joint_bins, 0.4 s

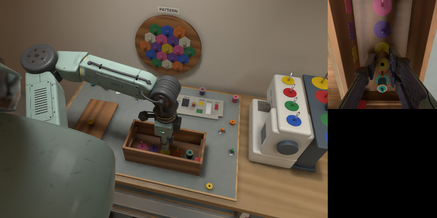R joints -37 102 84 134 -103 -86 -7, 518 -175 79, 0 0 -100, 100 0 0, 22. Torso joints 605. Base. Camera 70 -277 788, 64 15 -76, 23 -97 0

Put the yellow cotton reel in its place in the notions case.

128 128 132 129 131 132 128 30 128 128 128 128
